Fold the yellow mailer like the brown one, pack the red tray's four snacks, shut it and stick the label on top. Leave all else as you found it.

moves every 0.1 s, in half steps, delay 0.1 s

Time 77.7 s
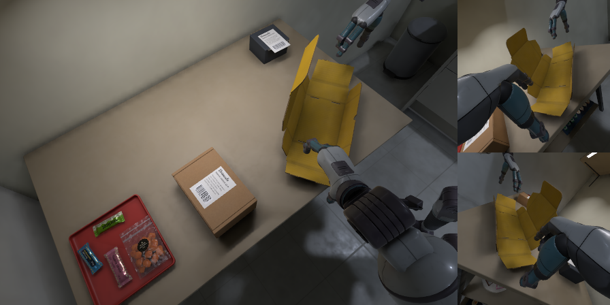C563 R600663437483598488420479444099t523493654i527624655m506601653e740623460 L555661314495598521524521405119t522514652i530370653m505370655e635658206

Ri501504499m500514499
hold
hold
hold
hold
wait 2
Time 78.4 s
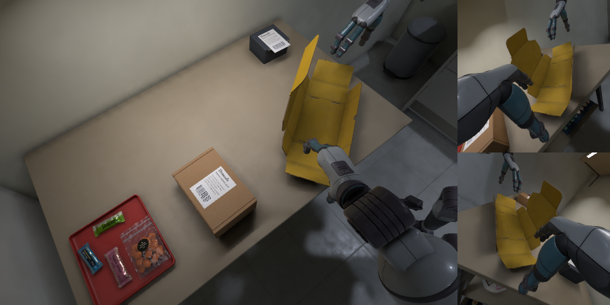C563 R600663437483598488420479444119t522486652i530630654m506630654e740623460 L555661314495598521524521405119t522514652i530370653m505370655e635658206

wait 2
R489498480493520497500t499508502i500495501m500497500 L486506507501486492500t500492502i500506502m500502500
R479498460485538493500t499512502i500492501m500494500 L472512514506474483500t500489502i500510501m500506500
R473498448482546492500t500514501i500490500m500491500 L466516517505468478500t500487501i500512501m500509500
R473498448482548492500t500512500i500490500m500490500 L466514517505466478500t499488500i500511500m500510500
R475498449482548492500t500510500i500490500m500489500 L468514518505466480500t499490500i500510500m500511500
